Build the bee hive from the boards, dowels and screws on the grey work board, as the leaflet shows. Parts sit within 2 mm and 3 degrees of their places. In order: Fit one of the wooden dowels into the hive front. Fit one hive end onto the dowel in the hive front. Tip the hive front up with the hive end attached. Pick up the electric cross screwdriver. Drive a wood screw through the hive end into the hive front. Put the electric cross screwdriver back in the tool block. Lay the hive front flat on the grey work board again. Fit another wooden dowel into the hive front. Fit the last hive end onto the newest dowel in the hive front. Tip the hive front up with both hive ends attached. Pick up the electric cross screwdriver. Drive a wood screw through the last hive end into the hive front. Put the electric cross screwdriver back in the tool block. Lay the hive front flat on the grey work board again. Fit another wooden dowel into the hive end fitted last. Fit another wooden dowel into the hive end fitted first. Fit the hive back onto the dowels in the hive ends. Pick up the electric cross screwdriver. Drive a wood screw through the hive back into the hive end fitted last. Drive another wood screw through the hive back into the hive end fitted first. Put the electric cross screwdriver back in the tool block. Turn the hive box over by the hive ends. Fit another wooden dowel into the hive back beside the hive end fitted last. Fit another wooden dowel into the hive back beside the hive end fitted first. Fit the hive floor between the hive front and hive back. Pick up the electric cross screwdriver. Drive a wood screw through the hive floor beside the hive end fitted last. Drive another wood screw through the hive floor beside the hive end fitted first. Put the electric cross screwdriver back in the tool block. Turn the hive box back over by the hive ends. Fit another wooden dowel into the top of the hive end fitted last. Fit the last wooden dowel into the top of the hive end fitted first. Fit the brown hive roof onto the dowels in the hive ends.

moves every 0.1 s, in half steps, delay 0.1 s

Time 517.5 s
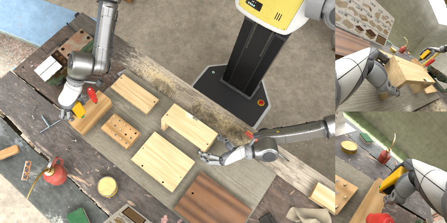C566 R411778372500600503439502421062t512512634i525590636m507590635r490543571e462689464 L544796342426533559562500578085t510500634i525397637m507400636r490400632e677754358

Rr500501500 Lt494453494
Rm500499500 Lt494453494
Rt501504500i500496500m500496500 Lt494453494
Rm500495500r500500501 Lt494453494
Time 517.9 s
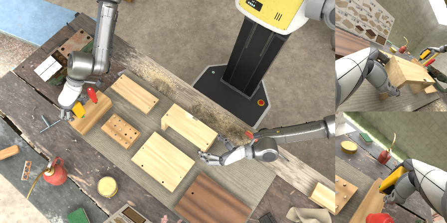C566 R411778372500600502439502421062t512512634i525590636m507590635r490544571e462690464 L544796342426533559562500578085t510500634i526397637m507400636r490400632e677754358

Rt501504500i500495500m500495500 Lt494453494
Rt501504500i500495500m500495500 Lt494453494
Rt501504500i500495500m500495500 Lt494453494
Rt501504500i500495500m500495500 Lt494453494
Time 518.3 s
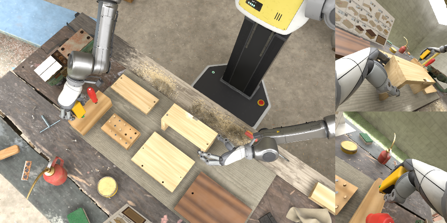C566 R411778372500600502439502421052t513516634i525584636m507584635r490544571e462690464 L544796342426533559562500578085t510500634i526397637m507400636r490400632e677754358

Rt501504500i500494500m500495500 Lt494453494
Rt501504500i500494500m500495500 Lt494453494
Rt500499500i500494500m500495500 Lt494453494
Rt500501500i500498500m500499500 Lt494453494
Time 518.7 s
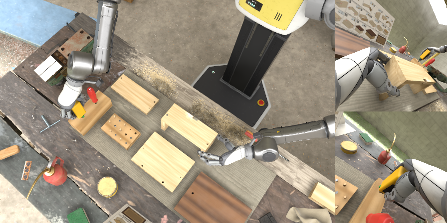C566 R411778372500600502439502421040t514521634i525577636m507578636r490544571e462690464 L544796342426533559562500578085t510500634i526397637m507400636r490400632e677754358

Rt502520496i499490498m500491497r500500498 Lt494453494
Rt504538488i498482494m499484493r500500497 Lt494452495
Rt505545482i498476492m499478491r500500497 Lt494452495
Rt505543483i498477492m499479491r500500497 Lt493452494
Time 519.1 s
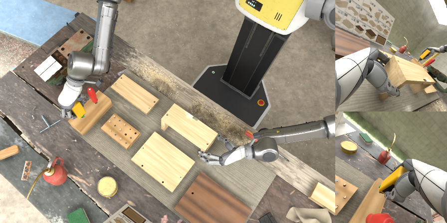C566 R411778372500600502439501421036t514524634i525576635m506576635r490544570e462690464 L544796342426533559562500578085t510500634i526397637m507400636r490400632e677754358

R504482501t504536487i498480494m500482493r500500497 Lt493452494
R506462501t503533489i497481495m500483494r500500497 Lt493452494i499516502
R506436501t504537487i497479494m499481493r500500497e500464498 Lt493452494
R506414501t504542484i497477493m499479492r500500497e502450502 L504496501498500500500t493452494
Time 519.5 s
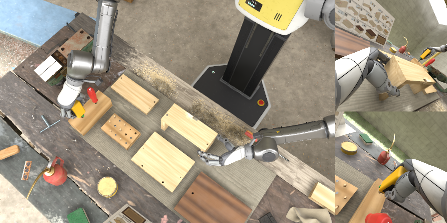C566 R411775371500600502439502421036t514524634i526576635m507576635r490544567e461688465 L544796342426533559562500578085t510500634i526398637m507400636r490400632e677754358

R514410496502498500500t505544482i497475492m499477491r500501497e504452499 Lt493452494
R529422490502498500500t505544482r500501497e506458497 L502498502t493452494
R554452483500498500500t505544482r500501497e503474496 Lt493452494
R581486473498496500500t505544482e505486489 Lt493452494
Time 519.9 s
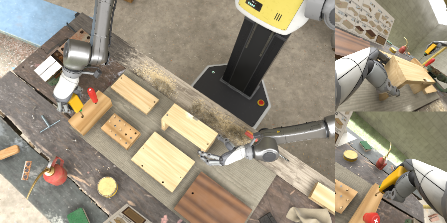C566 R415757370499600503440502420035t514524634i526575636m508576635r489545563e462675468 L544796342426533559562500578085t510500634i525397637m507400636r490400632e677755358

R597504467t505544482r500501498 Lt493452494
R600508465498496498500t505544482 Lt493452494m500517498
R600510465498494498500t505544482r499501499 Lt493452494
R599510467500494498500t505544482 Lt493452494
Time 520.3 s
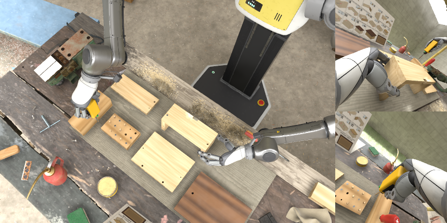C566 R433758363499600501442501419035t514524634i526575636m508576635r489546561e462675466 L544796342426533559563500578085t510500634i525397637m507400636r490400632e677754357

R599508467500494498500t505544482e512508466 Lt493452494
R599508467498494498500t505544482e515508458 Lt493452494
R585514473t505544482e513516462 Lt493452494i500516502
R566526479498498500500t505544482e511526464 Lt493452494
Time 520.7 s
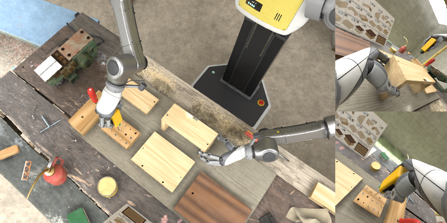C566 R456761354500600500446500416035t514524634i526575636m508576635r488546561e465677458 L544796342426533559563500578085t510500634i525397637m507400636r490400632e677755357

R539526489t505544482 Lt493452494
R514518498500498498500t505544482 Lt493452494
R503508504t505544482 Lt493452494
R501500504t505544482 Lt493452494
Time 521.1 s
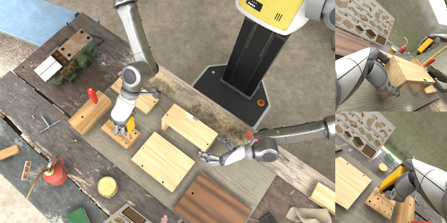C566 R463766351500600500447500415035t514524634i526575636m508576635r488546561e465681456 L544796342426533559562500578085t510500634i526397637m507400636r490400632e677754358

Rt505544482 Lt493452494
Rt505544482 Lt493452494
Rt506544482 Lt493452494
Rt506544482 Lt493452494
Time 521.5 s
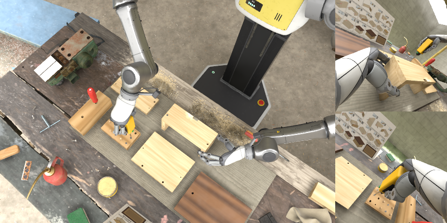C566 R463767351500600500447500415035t514524634i526575636m508576635r488546561e465681456 L545796342426533559562500578085t510500634i526397637m507400636r490400632e677754358

Rt506544482 Lt493452494
Rt506544482 Lt493452494
Rt506544482 Lt493452494
Rt506544482 Lt493452494
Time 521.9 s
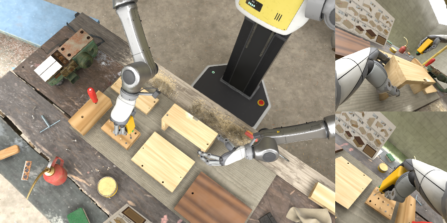C566 R463767351500600500447500415035t514524634i526575636m508576635r488546561e465681456 L545796342426533559562500578085t510500634i526397637m507400636r490400632e677754358

R499502504498500500500t506544482 Lt493452494
R497508506496500501500t506544482 Lt493452494
R497508506496500501500t506544482 Lt493452494
R499506504t506544482 Lt493452494
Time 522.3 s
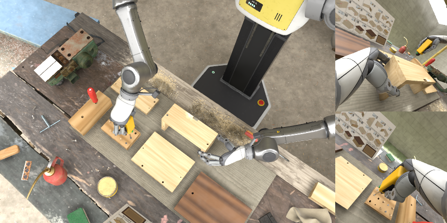C566 R463768352500600499447499415035t514524634i526575636m508576635r488546561e465683457 L544796342426533559562500578085t510500634i526397637m507400636r490400632e677754358

R500502502t506544482 Lt493452494
R502502502t506544482 Lt493452494
R502502502t506544482 Lt493452494
Rt506544482 Lt493452494
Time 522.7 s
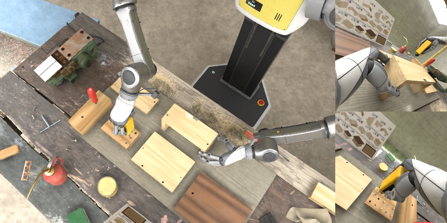C566 R462769352500600498447498415035t514524634i526575636m508576635r488546561e465684457 L545796342426533559563500578085t510500634i526397637m507400636r490400632e677754358

R501504504t506544482 Lt493452494
R501506504t506544482 Lt493452494
Rt506544482 Lt493452494i499515502
Rt506544482 Lt493452494
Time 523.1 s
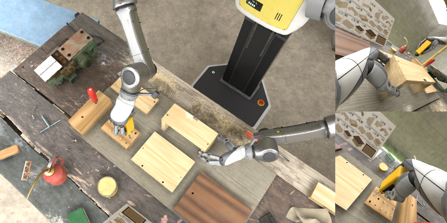C566 R462769352499600498447498415035t514524634i526575636m508576635r488546561e465684457 L545796342426533559562500578085t510500634i526397637m507400636r490400632e677754358

R500506502t506544482 Lt493452494
R500508502t506544482 Lt493452494
Rt506544482 Lt493452494m499518499
R501504504t506544482 Lt493452494
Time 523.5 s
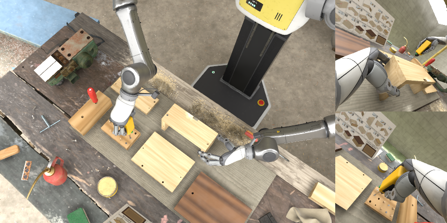C566 R463770352500600498447498415035t514524634i526575636m508576635r488546561e465685457 L545796342426533559562500578085t510500634i525397637m507400636r490400632e677754358

R501500504t506544482 Lt493452494
R501496504t506544482 Lt493452494
R501490504t506544482 Lt492452494
R501484504t506544482 Lt492452494
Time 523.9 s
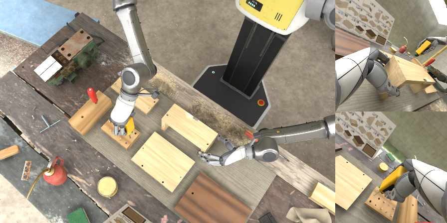C566 R462770352500600498447498415035t514524634i526575636m508576635r488546561e465684457 L545796342426533559562500578085t510500634i525397637m507400636r490400632e677754358

R500468502t506544482 Lt492452494
R502454502t506544482 Lt492452494
R504440501t506544482e504464499 Lt492452494
R506432503t507544482e506454499 Lt492452494i500515502
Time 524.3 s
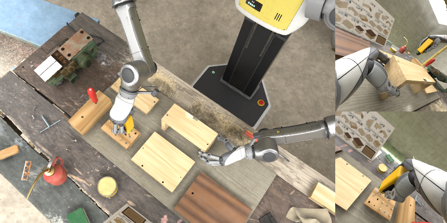C566 R463763352500600498447498415035t514524634i526575636m508576635r488546561e465679458 L545796342426533559563500578085t510500634i525397637m507400636r490400632e677754357

R520418499t507544482e508446501 Lt492452494
R538408497t507544482e513444492 Lt492452494
R556408495t507544482e517444490 Lt492452494
R569414491t507544482e522448481 Lt492452494
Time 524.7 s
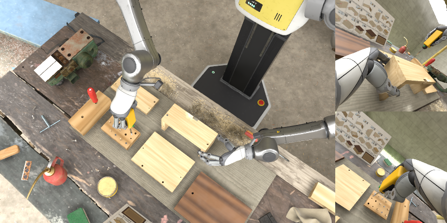C566 R468746351500600498447498415035t514524634i526575636m508576635r488546561e467667459 L545796342426533559563500578085t510500634i526397637m507400636r490400632e677754357

R585434487t507544482e524460471 Lt492452494m500518498
R597460485t507544482e527474460 Lt492452494
R605480486t507544482e530486450 Lt492452494
R607490486t507544482e533492445 Lt492452494
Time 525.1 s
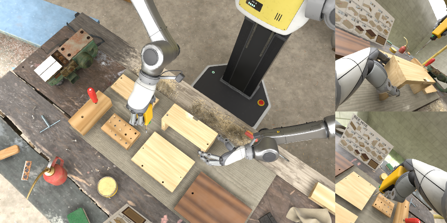C566 R484735348500600498447498415035t514524634i526575636m508576635r488546561e470661454 L545796342426533559563500578085t510500634i526397637m508400636r490400632e677754357

R609496486500500500500t507544482e537496441 Lt492452494
R609498486t507544482e541498440 Lt492452494
R607496484t507544482e545498440 Lt492452494
R607496486t507544482e549498439 Lt492452494
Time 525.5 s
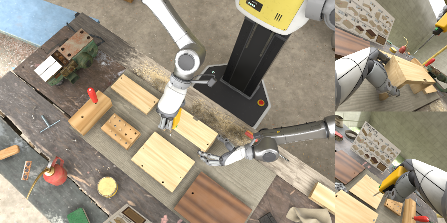C566 R508734344499600498446498416035t514524634i526575636m508576635r488546561e478659443 L545796342426533559563500578085t510500634i526397637m508400636r490400632e677754357

R607496486t507544482e552498439 Lt492452494
R605498486t507544482e558500438 Lt492452494
R591506488t507544482e553508445 Lt492452494
R574516492t507544482e544516454 Lt492452494
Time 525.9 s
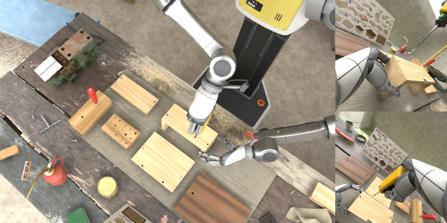C566 R534735340499600498447498416035t514524634i526575636m508576635r488546561e492658427 L545796342426533559563500578085t510500634i526397637m508400636r490400632e677755357

R544520496t507544482e526518470 Lt492452494
R514516502t507544482e508516487 Lt492452494
R501508504t507544482e503510494 Lt492452494
Rt507544482 Lt492452494
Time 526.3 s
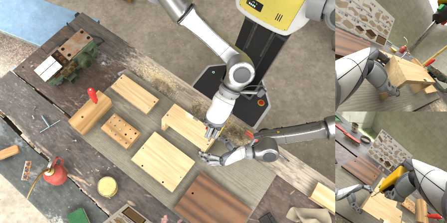C566 R541739339499600498447498416035t514524634i526575636m508576635r488546561e495661423 L545796342426533559562500578085t510500634i526397637m508400636r490400632e677755357

Rt507544482 Lt492452494
Rt507544482 Lt492452494
Rt507544482 Lt492452494
R499496504t507544482 Lt492452494r500509500
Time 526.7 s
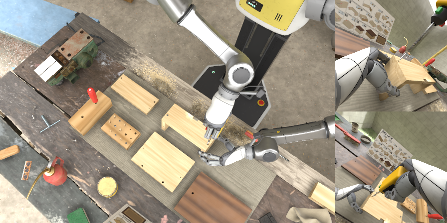C566 R542739339500600498447498415035t514524634i526575636m508576635r488546561e495661423 L545796342426533559562500578085t510500634i526397637m508400636r490400632e677755357

Rt507544482 Lt492452494
Rt507544482 Lt492452494
Rt507544482 Lt492452494
Rt508544482 Lt492452494
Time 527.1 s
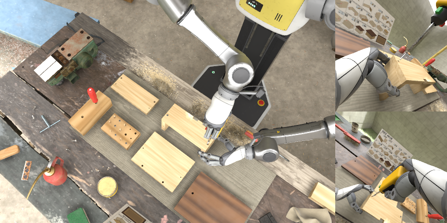C566 R541739339500600498447498415035t514524634i526575636m508576635r488546561e495661423 L545796342426533559562500578085t510500634i526397637m508400636r490400632e677755357

Rt508544482 Lt492452494
Rt508544482 Lt492452494
Rt508544482 Lt492452494
Rt508544482 Lt492452494
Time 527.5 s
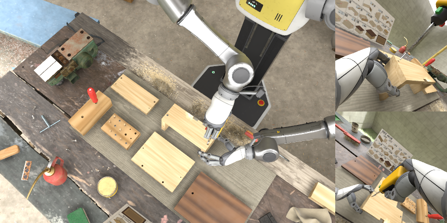C566 R541739339500600498447498415035t514524634i526575636m508576635r488546561e495661423 L545796342426533559562500578085t510500634i526397637m508400636r490400632e677754357

Rt508544482 Lt492452494
Lt492452494
Lt492452494
Lt492452494
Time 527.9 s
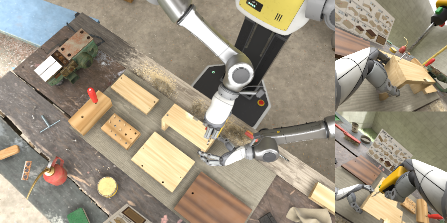C566 R541739339500600498447498415035t514524634i526575636m508576635r488546561e495661423 L545796342426533559562500578085t510500634i526397637m508400636r490400632e677754357

Lt492452494
Lt492452494
Lt492452494
Lt492452494
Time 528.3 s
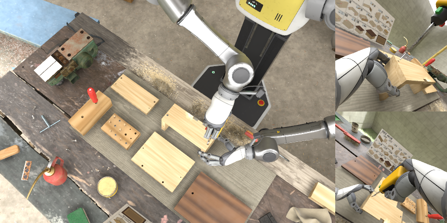C566 R541739339500600498447498415035t514524634i526575636m508576635r488546561e495661423 L545796342426533559562500578085t510500634i526397637m508400636r490400632e677755357

Lt492452494
Lt492452494
Lt492452494
Lt493452494
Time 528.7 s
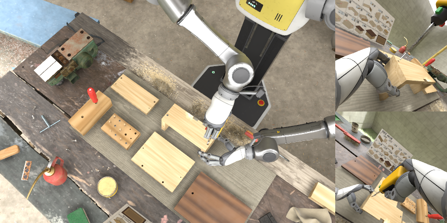C566 R541739339500600498447498415035t514524634i526575636m508576635r488546561e495661423 L545796342426533559562500578085t510500634i526397637m508400636r490400632e677754357

Lt493452494
Lt493452494
Lt493452494
Lt493452494
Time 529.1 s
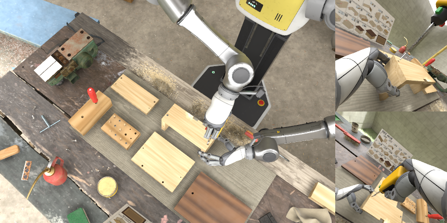C566 R541739339500600498447498415035t514524634i526575636m508576635r488546561e495661423 L545796342426533559562500578085t510500634i526397637m508400636r490400632e677754357

Lt493452494
Lt493452494
Lt493452494
Lt493452494
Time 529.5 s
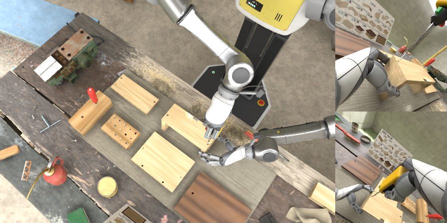C566 R541739339500600498447498415035t514524634i526575636m508576635r488546561e495661423 L545796342426533559563500578085t510500634i526397637m508400636r490400632e677754357

Lt493452494
Lt493452494
Lt493452494
Lt493452494
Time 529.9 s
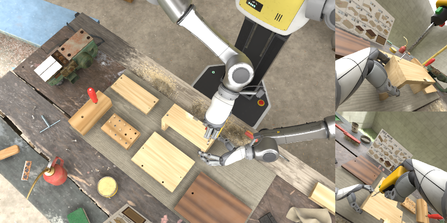C566 R541739339500600498447498415035t514524634i526575636m508576635r488546561e495661423 L545796342426533559563500578085t510500634i526397637m508400636r490400632e677754357

Lt493452494
Lt493452494i499515502
Lt493452494m499518498
Lt493452494
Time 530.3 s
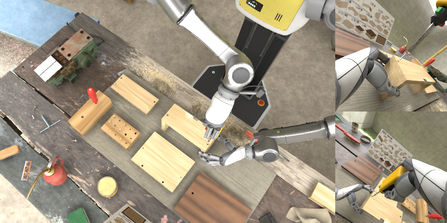C566 R541739339500600498447498415035t514524634i526575636m508576635r488546561e495661423 L545796342426533559563500578085t510500634i526397637m508400636r490400632e677754357

Lt493452494
Lt493452494
Lt493452494
Lt493452494
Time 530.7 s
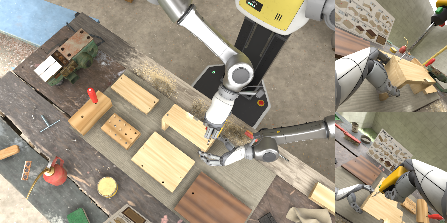C566 R541739339500600498447498415035t514524634i526575636m508576635r488546561e495661423 L545796342426533559562500578085t510500634i525397637m507400636r490400632e677755358

Lt493452494
Lt493452494
Lt493452494
Lt493452494
